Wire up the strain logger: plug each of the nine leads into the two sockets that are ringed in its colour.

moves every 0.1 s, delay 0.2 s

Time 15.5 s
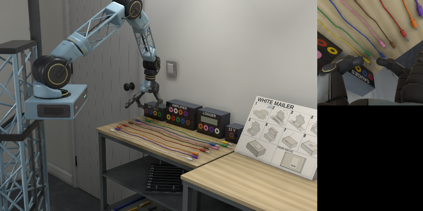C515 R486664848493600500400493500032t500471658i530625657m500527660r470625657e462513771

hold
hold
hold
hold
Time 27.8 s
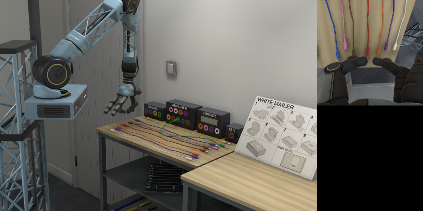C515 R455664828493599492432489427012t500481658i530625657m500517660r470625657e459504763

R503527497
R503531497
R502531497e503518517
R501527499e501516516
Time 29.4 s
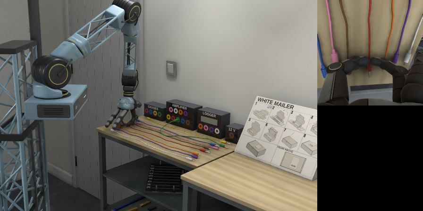C515 R456684827495599488432488428000t500486657i530621660m500509659r470622659e460516776

R500500500499500499500r500496503
R500500500492500495500
R499499501486500491500i500499501r500498501
R498490502489500493500r500499501
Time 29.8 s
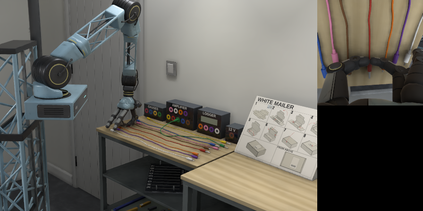C515 R456684827498599484431487429000t500487657i530617663m500508660r470617663e458517779

R499480500496501497500
R504471493500505499500m500495498
R506469489501510499500t500504498i500497502m500494497r500497502
R510474485501519498500i500495503m500493496r500496503
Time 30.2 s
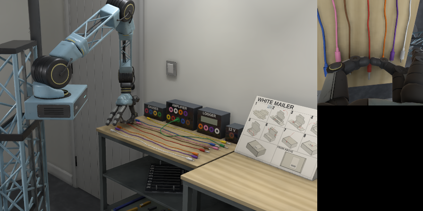C515 R456677826503597475428485432000t500487657i530617664m500508660r470617664e452513781

R514482479502528497500t500505498i500494504r500495503
R519486476503533496500i500494504m500492495r500495503
R522488478503535496500t500506497m500491495r500496503
R525490481502535496500m500490495r500497502e500486485
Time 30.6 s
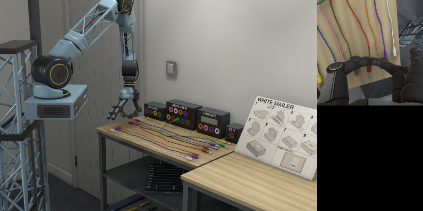C515 R462668818499598478408491462000t500487658i530611668m500508660r470611667e451503772

R527492483502534496500m500489494
R530493487501534495500t500507496m500488493
R532495491500534495500t500508496
R535498497499534495500t500508495m500487492
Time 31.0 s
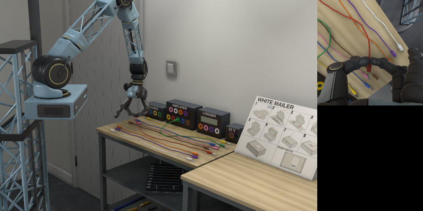C515 R473664811495598483401497513000t500487658i530608669m500508660r470608669e452499766

R537500503499533495500t500509495i500499501m500486491r500499501
R541502510498531495500
R544503516498527495500t500510494i500497501m500485490r500497501
R544505522499517497500
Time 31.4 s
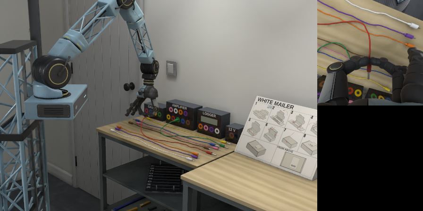C515 R489664812494598484419504558000t500487658i530608670m500508660r470608670e454502767

R540507524500507499500i500497501m500483489r500497501e513527514
R530513520e511527514
R518518516500499499500t500511493i500497502m500482488r500497502e510524512
R511518511t500512493i500496502m500481488r500497502
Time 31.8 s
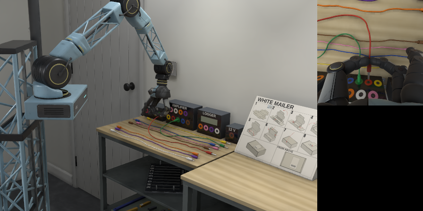C515 R506667821493598484430506571000t500487658i530605671m500508660r470604671e460513773

R508515507i500496503m500480487r500496502
R504510504i500496503m500481488r500495503
R501505502t500509495i500493504m500486491r500493504
Rt500508496i500495502m500488493r500494503
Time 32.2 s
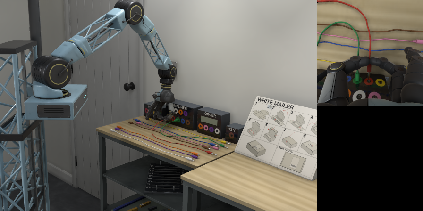C515 R509674824493598483429507570000t500487658i530601674m500508661r470600673e463521776

hold
Ri500498500
hold
hold
R502500502
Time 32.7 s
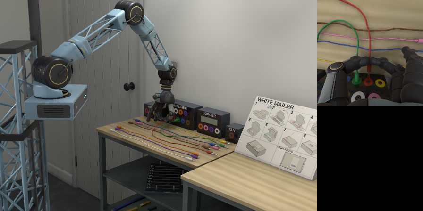C515 R509674825494598484429507570000t500488658i530594676m500508661r470594676e463521776

R503501503
R504501504
R505500505
R505500505
R505500505
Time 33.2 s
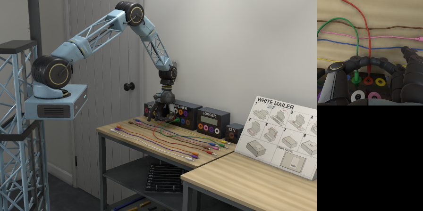C515 R511674826494598484429507570000t500488658i530594676m500508661r470594676e464522777

R503500503
hold
hold
hold
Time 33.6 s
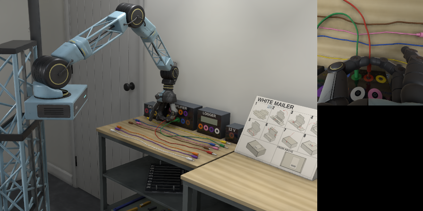C515 R512674828494598483429507570000t500488658i530594676m500508661r470594676e465524778

R502499502502499498500t500506496m500489494
R504499504504498496500m500491495
R504499504505498496500t500505497
R504499504506498495500m500492495
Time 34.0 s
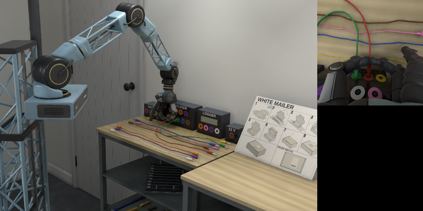C515 R513674829497599486428507569000t500488658i530594676m500508661r470594676e464523777

R506499505506498495500
R505499505506497495500m500491494
R506499506506497495500t500506496m500490494
R506498507505498495500t500507496m500489494
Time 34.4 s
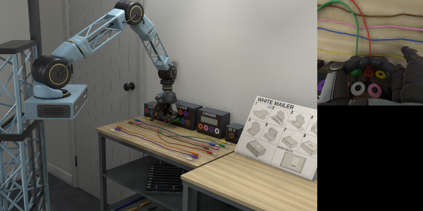C515 R515675830503600494426507567000t500487659i530594676m500509661r470594676e463520776

R508498508503499497500t500507495m500488493
R510497510t500508495
R511497510
R512496512
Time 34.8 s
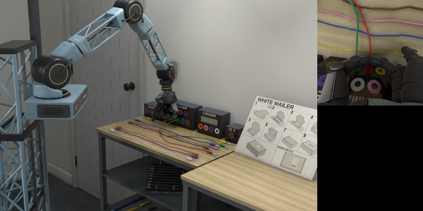C515 R517674832507600498425507566000t500487659i530594676m500509661r470594676e463519776

R513496513
hold
R509497510
R505498505
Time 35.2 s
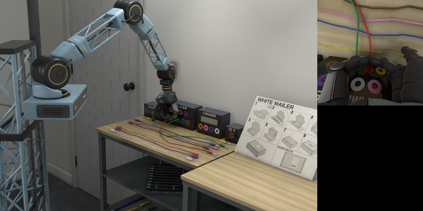C515 R517674832507600498425507566000t500487659i530594676m500509661r470595676e463520776

R501498501
R498499498
R498499498
hold
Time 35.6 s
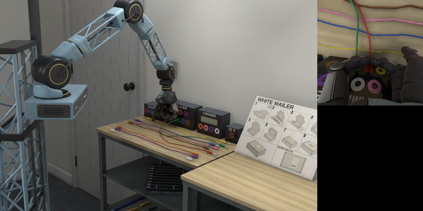C515 R517674832508600499425507566000t500487659i530594676m500509661r470595676e462518775

hold
Rt500506496i500503499m500490494r500503499
Rt500501497i500512494m500498496r500514493
Rt500494498i500522488m500507498r500521487
R499498498t500492499i500521487m500510499r500524484
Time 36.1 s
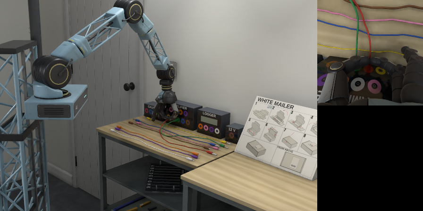C515 R517674832508600499425507566000t500487659i530596675m500509661r470596676e462518775

R498490499t500492500i500516489m500510501r500518487
R495482499500499500500t500496500i500512491m500506501
R488477502500495500500m500502500r500505496
R480479505500489501500t500502500m500498500
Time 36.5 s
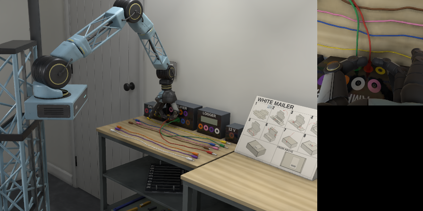C515 R516672832508600499425507566014t500480658i530619662m500518660r470622659e461515774

R473485511500479502500
R469491514500472503500e498491493
R467494516500469503500e500495494
R466495517500468503500e502498495
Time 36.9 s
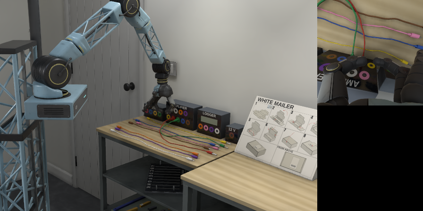C515 R507664835506600500412506547013t500481658i530625657m500517660r470625657e458509771

R466497517500468504500e504501496
R466498516499468504500
R466500516499468503500
R466502517499469503500
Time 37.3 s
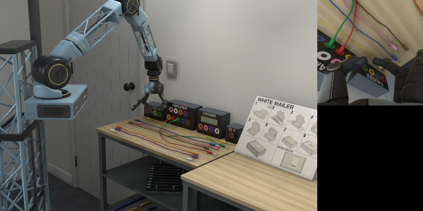C515 R492662842501600502400501502012t500481658i530625657m500516660r470625657e459509769

R468503516499471502500
R472503515499474502500
R477502512499482502500
R484502508499491501500
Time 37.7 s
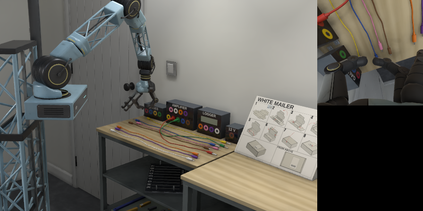C515 R479663849498600500409498458012t500481658i530625657m500516660r470625657e460512772

R490501504500496500500
hold
R499500500
hold
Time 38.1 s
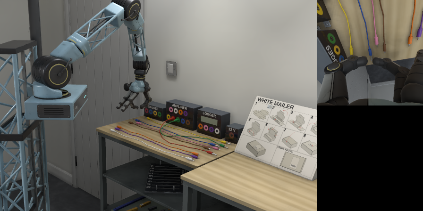C515 R472664853497600498416497446012t500481658i530625657m500516660r470625657e459513774

hold
hold
hold
hold
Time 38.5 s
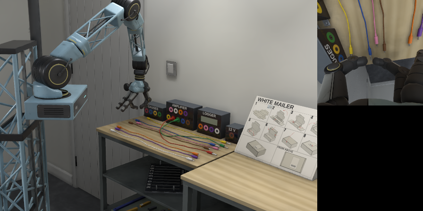C515 R472664853497600498416497446012t500481658i530625657m500516660r470625657e459513774

R501507498
R502517497500499500500
R503527495
R504532495
R502531497500500500500
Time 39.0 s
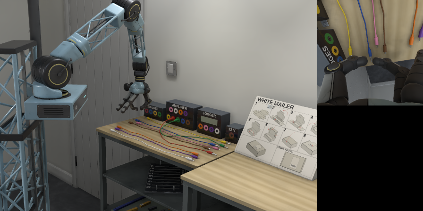C515 R473669852497600498416497446012t500481658i530625657m500516660r470625657e461517775

R500527498
R500520500
R500513499t500501500m500498500
R500506500499500500500t500504500m500495500
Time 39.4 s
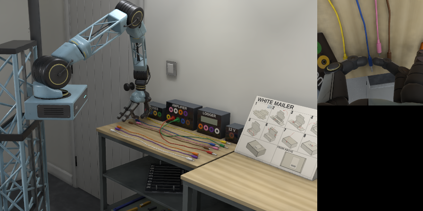C515 R474681851497600498416496445012t500481658i530625657m500516660r470625657e464525779

R500502500498500499500
R500500500498500499500t500505500m500495500
R500499500498500499500t500504500m500495500
R500499500498500499500t500504500m500495500
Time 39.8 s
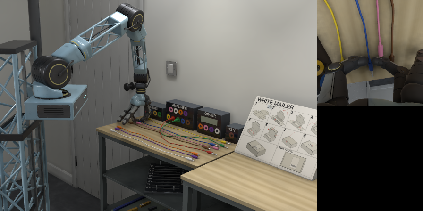C515 R474684851498600496416496446005t500484658i530625657m500512660r470625657e463526781

R500500500498500499500t500500499m500499499
Rt500502498i500498502m500496497r500498502
Rt500503498i500496503m500494497r500497503
Rr500496503
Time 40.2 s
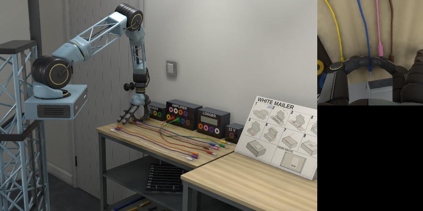C515 R474684851499600493416495446000t500486658i530625657m500510660r470625657e462526782

Ri500497502r500497503
Rt500503498i500496503r500498502
R500500500494500498500t500504498i500495504m500494497r500495504
R499500501486500496500i500495504m500493496r500497502e479512527
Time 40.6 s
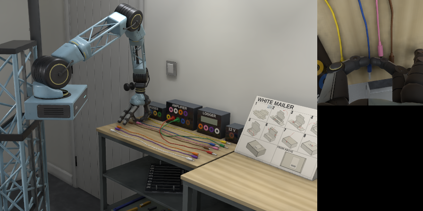C515 R474684851499600493416495446000t500487658i530620661m500508660r470621660e462526782

R498494503486500496500t500505498i500496503
R499484502492500497500t500505497i500496503m500492495r500502498
R501474494498502499500
R500469486500504500500t500506497i500497502m500490495r500504497
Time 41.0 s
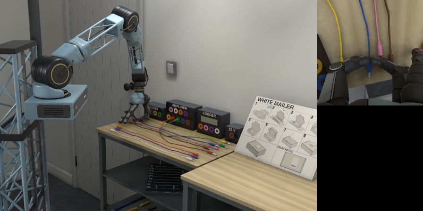C515 R474682851503598478416490447000t500487658i530615665m500508660r470613667e455528789

R501473475500510500500
R503481460500519501500t500507496i500497502m500489493r500504497
R508485449500525501500t500508496i500497502m500488493r500502498
R512487445500528502500t500508495i500497502m500487492r500501499
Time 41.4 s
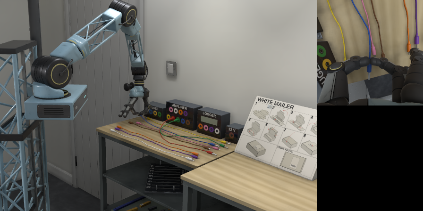C515 R474671844501598478410491456000t500487658i530612667m500508660r470614666e455517781

R515488447500529502500
R520490450501530502500t500509495i500497502m500485491r500502498
R525491454501531502500e513484467
R530493458501532502500t500510494i500497502m500484490r500502498
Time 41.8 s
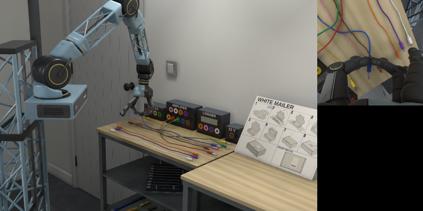C515 R479666821491598481401490496000t500487658i530609669m500508660r470612668e460506766

R535496465501532501500i500497502m500483489
R540499472501532501500t500511493i500497502r500504497
R545500484501531501500t500512493i500497502m500482488
R550502496501528501500
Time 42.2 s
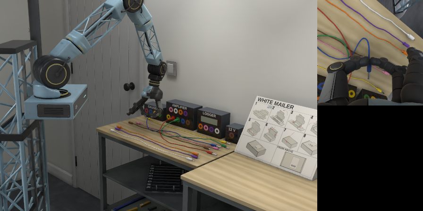C515 R492663805482598490410488541000t500488658i530605671m500508660r470608670e466503753

R550505507500520500500t500512492i500498501m500480487r500504497
R545508515500510500500
R534511518t500513492i500498501m500479486r500503498
R522516516t500514491i500497501m500478485r500502498
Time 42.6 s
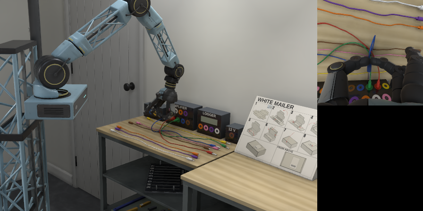C515 R512665804478598498430486570000t500488658i530603673m500508660r470608670e475512751

R513518512e506520513
R509517509t500515491i500496502m500477484r500502499
R505512506
R503507502t500515490i500497502m500476483r500503498
